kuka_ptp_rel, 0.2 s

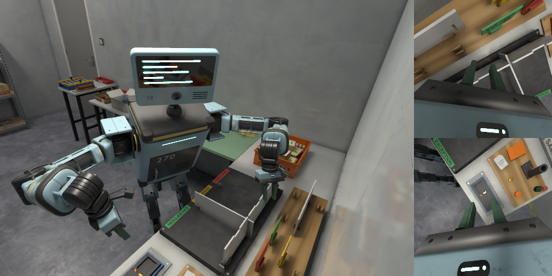R joints 110 66 -63 102 -70 100 -53, 465 -332 291, -2 34 -94, 100 7 0, 34. L joints 118 53 -85 111 -97 85 41, 527 240 223, 28 -6 -96, -30 -95 -2, 30. Torso joints 419. Base. Camera 992 -377 885, -74 47 -48, 51 86 4

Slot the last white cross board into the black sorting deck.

R: PTP_REL {A1 0.28, A2 -0.01, A3 0.13, A4 -0.01, A5 0.11, A6 0.20, A7 0.10}
L: PTP_REL {A1 -0.31, A2 2.35, A3 0.47, A4 -8.76, A5 5.14, A6 -1.60, A7 -25.00}
SET_torso({t1 -1.5})
